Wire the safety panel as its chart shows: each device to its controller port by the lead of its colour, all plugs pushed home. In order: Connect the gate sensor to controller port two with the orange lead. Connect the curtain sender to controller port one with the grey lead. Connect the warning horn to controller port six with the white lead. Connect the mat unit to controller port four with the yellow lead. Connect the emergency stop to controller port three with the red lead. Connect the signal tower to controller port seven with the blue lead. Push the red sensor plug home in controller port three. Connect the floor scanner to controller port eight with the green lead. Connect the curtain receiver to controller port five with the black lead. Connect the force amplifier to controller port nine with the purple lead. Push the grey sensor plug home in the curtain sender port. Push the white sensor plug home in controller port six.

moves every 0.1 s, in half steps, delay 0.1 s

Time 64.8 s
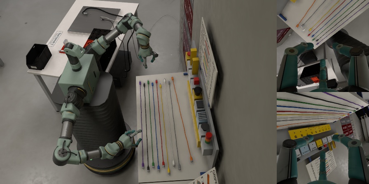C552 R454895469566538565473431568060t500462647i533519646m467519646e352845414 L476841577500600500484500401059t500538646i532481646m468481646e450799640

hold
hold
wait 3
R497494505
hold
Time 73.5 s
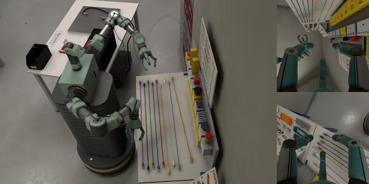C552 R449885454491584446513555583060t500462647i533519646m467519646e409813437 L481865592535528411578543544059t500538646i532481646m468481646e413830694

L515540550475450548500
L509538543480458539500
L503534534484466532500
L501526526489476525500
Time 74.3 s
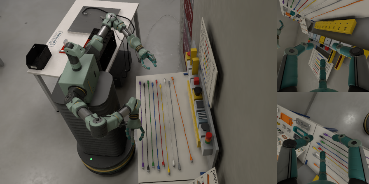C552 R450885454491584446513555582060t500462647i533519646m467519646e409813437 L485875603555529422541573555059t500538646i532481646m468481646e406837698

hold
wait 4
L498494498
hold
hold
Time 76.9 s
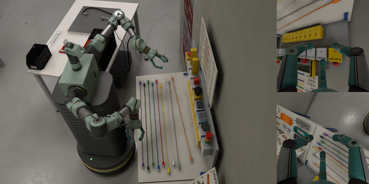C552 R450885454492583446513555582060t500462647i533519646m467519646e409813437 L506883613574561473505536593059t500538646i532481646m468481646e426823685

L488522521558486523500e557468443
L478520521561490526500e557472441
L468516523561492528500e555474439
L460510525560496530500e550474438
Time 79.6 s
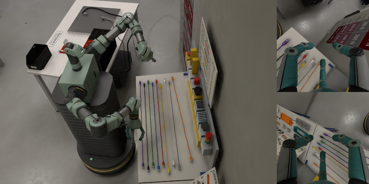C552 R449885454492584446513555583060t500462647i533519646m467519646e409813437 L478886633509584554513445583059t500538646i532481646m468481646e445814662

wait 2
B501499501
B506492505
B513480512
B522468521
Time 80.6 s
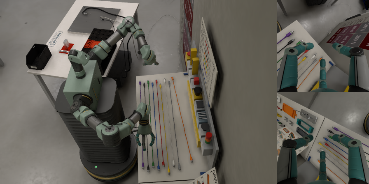C552 R472886439497584445505555584060t500462647i533519646m467519646e434814419 L483886619503583555505445583059t500538646i532481646m468481646e448814646

B533453530
B528461526
B521472519
B512484511
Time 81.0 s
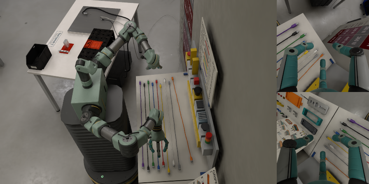C552 R490886430501584445499555584060t500462647i533519646m467519646e453813407 L487885611499583555499445583059t500538646i532481646m468481646e450814635

hold
hold
hold
hold
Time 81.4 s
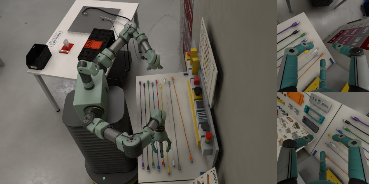C552 R491884431502583445498555583060t500462647i533519646m467519646e455813406 L487885612499584555498445584059t500538646i532481646m468481646e450813635

hold
hold
hold
hold
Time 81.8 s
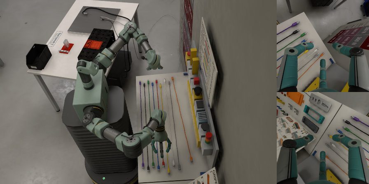C552 R492885430501584445498555584060t500462647i533519646m467519646e455813406 L488886611499583555498445583059t500538646i532481646m468481646e450814634

hold
hold
hold
hold
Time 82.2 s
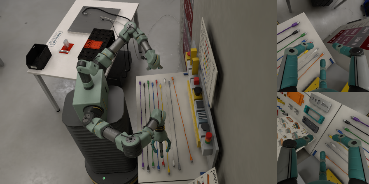C552 R491885431501584445498555584060t500462647i533519646m467519646e455813406 L487886611499584555498445584059t500538646i532481646m468481646e450814634

E501492
E504469
E508441
E511423
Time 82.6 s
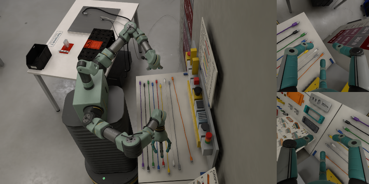C552 R491885431501584445498555584060t500462647i533519646m467519646e455813406 L487886611499584555498445584059t500538646i532481646m468481646e450814634

E510428
E507451
hold
hold
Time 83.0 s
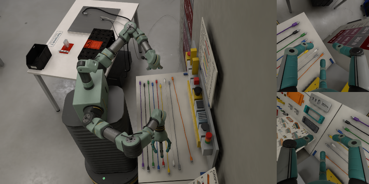C552 R491885431501584445498555584060t500462647i533519646m467519646e455813406 L487886611499584555498445584059t500538646i532481646m468481646e450814634

hold
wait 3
E500505
E500524
E500551
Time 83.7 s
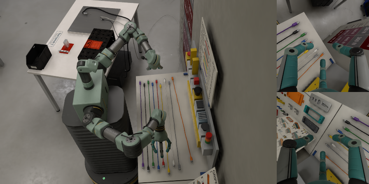C552 R491885431501584445498555584060t500462647i533519646m467519646e455813406 L487886611499584555498445584059t500538646i532481646m468481646e450814634

E500574
E500578
E500559
hold
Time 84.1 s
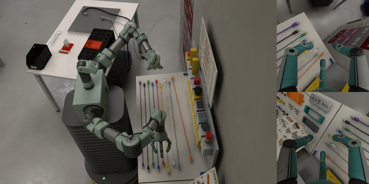C552 R491885431501584445498555584060t500462647i533519646m467519646e455813406 L487886611499584555498445584059t500538646i532481646m468481646e450814634

hold
hold
hold
hold
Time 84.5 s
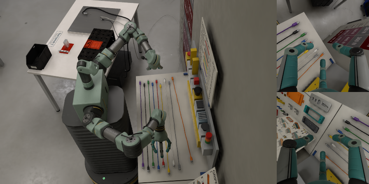C552 R491885431501584445498555584060t500462647i533519646m467519646e455813406 L487886611499584555498445584059t500538646i532481646m468481646e450814634

hold
R514510504496496500500t500503500i498499500m502499500 L508510504504500500500t500498500i498501500m502501500
R534524509492494498500t500505500i491495500m509495500 L520524506508500500500t500490500i491505500m509505500
R560544517488488498500t500505500 L540544513512500500500t500489500i490506500m510506500
R580558522484484498500t500505500i496498500m504498500 L554558517516500500500t500489500i490506500m510506500
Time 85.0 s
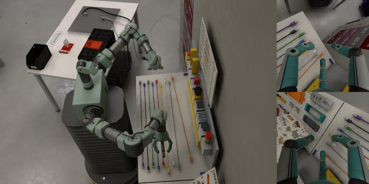C552 R496889432504581442496558581048t500466647i527515647m473515647e459816410 L491889612499581558498442581045t500530646i526485647m474485647e453816632

R592568526482482498500t500505500i497499500m503499500 L560566519518500500500t500497499i495503498m505503498
R594570526482482496500t500503499i497498499m503498499 L560568519520500500500t500488496i484509493m516509493
R592568526482482496500t500510497i486492495m514492495 L560568519520500498500t500498500i496502499m504502499
R590568524482482496500t500504499i495497499m505497499 L558568519518502498500t500489496i487508494m513508494
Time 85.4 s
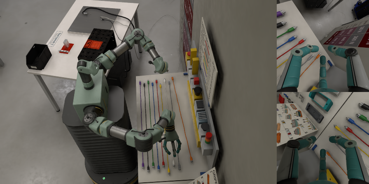C552 R514901436511574434488567573035t500472646i522512645m478512645e470828422 L502902616498574567498433574019t500520644i514492643m486492643e462826625

R584568522482482496500t500510497i489494496m511494496 L556568517516502498500t500503503i506496504m494497504
R576572517486484496500t500497502i507504503m493504503 L552570513514502500500t500503502
R562574513490488496500 L546574509
R550574507 L538574505506500498500
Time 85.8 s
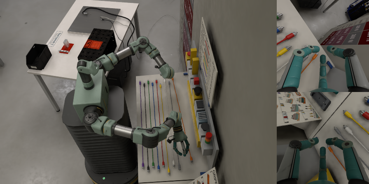C552 R528914439518568429483574566032t500475646i520512646m480512646e477842433 L512914619498568574499426568028t500522646i519489646m481489646e469839618

R534564503498496498500 L528562503
R522548500t500499500 L520548500m499499500
R508526498 L510526498
hold
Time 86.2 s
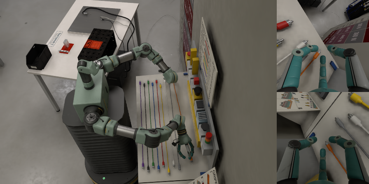C552 R534924440519567428482574564039t500473647i524514647m476514647e478852437 L517925619498567574498426567030t500523647i520488647m480488647e471848614

R498500500
hold
hold
R520516502t500504500i497498500m503498500 L518514500
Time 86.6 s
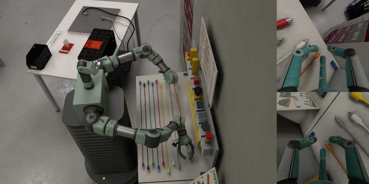C552 R534925440520567428482574565039t500473647i524514647m476514647e478852437 L517925619498567574498426567030t500523647i520488647m480488647e471848614

R538534507t500507498i491495497m509495497 L536530501
R536544507t500503500i497498500m503498500 L534542501500502502500
R518538504498500500500t500508497i490494496m510494496 L518536500
R502526500t500499501i502501501m498501501 L502526500500502500500
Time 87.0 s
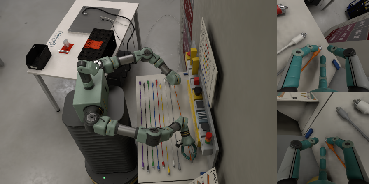C552 R540931441519567428482574564026t500478646i518510646m482510646e478859444 L522931620498567574499426567030t500523647i520488647m480488647e472855609

R492516500 L494514500
R488508498i505503502 L492508498
R484504500 L494506498
R484500500500502500500 L494506498i501494501
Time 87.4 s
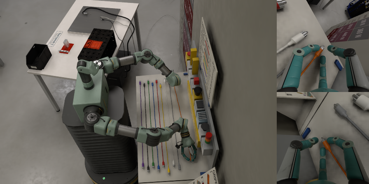C552 R538934441520566428483575564030t500477647i520511646m480511646e478861444 L522933620498567574499426567028t500523647i519493646m480488647e472856609

R482498500500504500500 L494504498500498500500i502493501
R482496502500506500500 L492504496500496498500i502492501
R482496502500508500500 Li503491502
R484496502500508500500 L494502494500496498500i503490502
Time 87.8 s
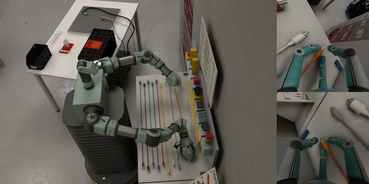C552 R535934441517566427485575565030t500477647i520511646m480511646e478860443 L522933620498567574498426567028t500523647i519494645m480488647e472857608

R486496502500508500500 L494502492500496500500i503489502
R486498504500508500500 Li503488502
R488498504500508500500 L494502492500496498500i502488502
R490498504500508500500 L496498496500496498500i500498500
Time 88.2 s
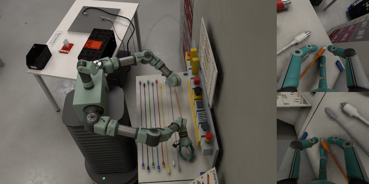C552 R533934441514566426488575565030t500477647i520511646m480511646e478860444 L521934619496567574498426567032t500523647i521486647m480488647e472857607

R492498504500508500500t500501500i499500500m501500500 L496498496500494498500i500500499
R492498504500508500500 Lt500496499i495504498m505503498
R494498502500508500500 L498498498500496500500t500493497i491506496m509505496
R496496502500508500500t500504498i495497498m505497498 L498496498500496500500t500489495i486509494m514508493
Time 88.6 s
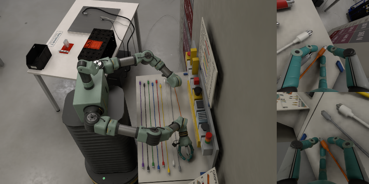C552 R532934442510566426491575566029t500478647i520511646m480511646e478861446 L521934618494567574495426567023t500520645i517489645m484490645e473857606

R496496502500508500500t500501500i499500500m501500500 L498496498t500502501i502500501m497499501
Rt500499500 Li506497504m493496504
Rt500498501i502501501 Li508495504m492494504
Li503498502m496497502
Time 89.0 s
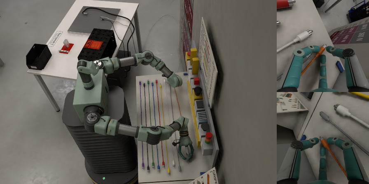C552 R532934442507566426493575566027t500478646i518511646m482511646e479861447 L521934618493567574494426567026t500521646i519490647m481489646e473858606

Lm499499500
Li499500500
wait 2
R498498498
hold
R496496498
hold
R496496498
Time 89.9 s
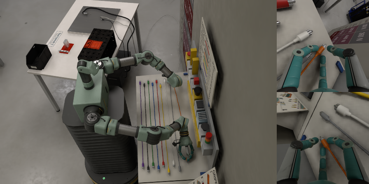C552 R532934442507566426493575566027t500478647i519511646m482511646e479861447 L521934618493567574494426567028t500522646i519489647m480489646e473858606

hold
hold
R498496496502512500500 L494496502500498500500
R500498494502520498500 L492496506
R500502496502518498500 L492500504
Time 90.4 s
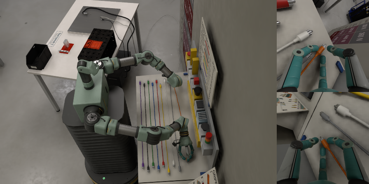C552 R532934441505567426495575567027t500478647i519511646m482511646e479862449 L521934618493567574494426567028t500522646i519489647m480489646e473858606

R498506502t500503500i498499500m502499500 L494504500t500498500i498501500m503502500
R496506502500502500500t500504499i496498499m504498499 L496506498t500497499i495503498m504503499
Rt500508497i490495496m510495496 L496504498t500492497i489506495m510505496
Rt500512494i484493492m515492492 Lt500488495i484508492m515507493
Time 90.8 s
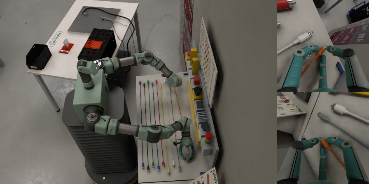C552 R533935441501567426500574567021t500481646i517508646m484508646e479863451 L520935619493567574494426567022t500519646i516492646m483492646e473858606

Rt500498501i502503502m498502502 Lm512506494
Ri504505503m496505503 L498496498500500498500t500506503i505495503m497496503
Rt500495503i500503501m500503501 Lt500507503i500497501m500497501
Rt500505498i492498497m507498497 Lt500501501i494501498m507501498
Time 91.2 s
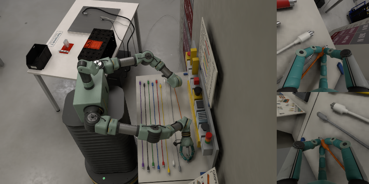C552 R533935441501567426500574567018t500482646i515507645m485507645e479863451 L520935619493567574494426567014t500514644i514494645m485494645e473858606

R496500500t500511495i487494493m514494493 Lt500491496i486506493m513506493
Rt500510495i486494492m514494492 Lt500489495i486507492m514507492
Rt500507497i486494493m514494493 Lt500493497
L496496500t500497499
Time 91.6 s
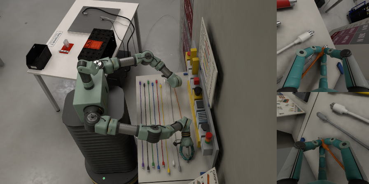C552 R533936442501567426500574567009t500490642i513504644m487505644e479864451 L521936619493567574493426567009t500509642i512496644m486495644e473858606

R496490500i486496493 L496490500i487504493m514504493
R496480502t500504498m514496493 L496480498
R496466504 L498466494
R496450508 L498450490
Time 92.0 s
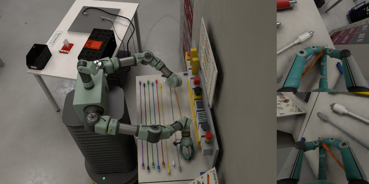C552 R533934442501567426500574567008t500490643i513504644m487504644e479862450 L520934618493567574493426567009t500510643i512496644m487496644e473857607

R496452508t500503499 L498452490
R496466506 L496466494i486504493
R496486500 Lm514503493
hold
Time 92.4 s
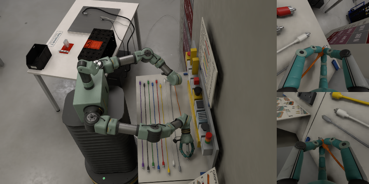C552 R532928443501567426500574567009t500490643i513504644m487504644e480858449 L520927617493567574493426567009t500510643i512496644m487496644e473852608

Rm515497493
Li486503493
Ri485497493
hold
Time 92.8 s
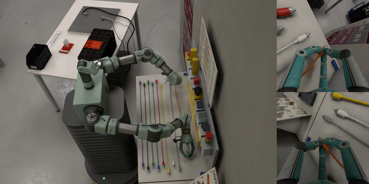C552 R533928443501567426500574567009t500490643i513504644m487505645e480858449 L520927617493567574493426567009t500509643i512496644m487495644e473852608

L498496496
Rm515496492
hold
L496496498m515503493
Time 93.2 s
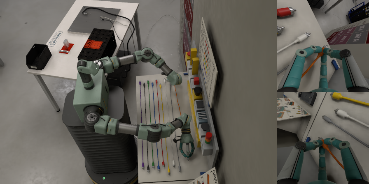C552 R533928443501567426500574567008t500491643i513505645m487505645e480858449 L521927617493567574493426567008t500509643i512496644m487495644e473852607

hold
Ri485497492m515497492
R494494502 L496492500
R484480506500496500500 L490478496500504500500i485503493m515503493
R468460509500490500500 L480460490500510500500t500498499
R448432515502482500500 L468432483500518500500
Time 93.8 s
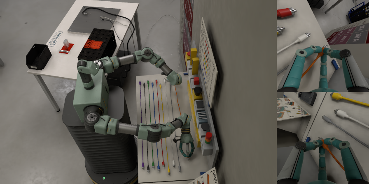C552 R532926444502567426499574567008t500491643i513505645m487505645e480855447 L520926617494567574494426567009t500509643i512495644m487495645e472850609

R432412519502476500500 L460414477500526500500
R427404527502472502500i484497492m516497492 L457408469500530502500i485503492
R431410535500468502500 L459420459500534502500
R447422545500464502500t500502499 L467440449498538502500m515502492
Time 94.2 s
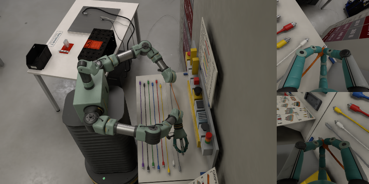C552 R521912447513568428489574567008t500491643i513505645m487505645e478838437 L514912612506567574505426567009t500509643i512495644m487495645e469836616

R459432553500460502500 L473456441498542502500
R469438559502458502500 L477466436498544502500
R473440563502456502500 L477470434500546502500i485502492e500492498
R473440563502456502500 L477474432498546502500
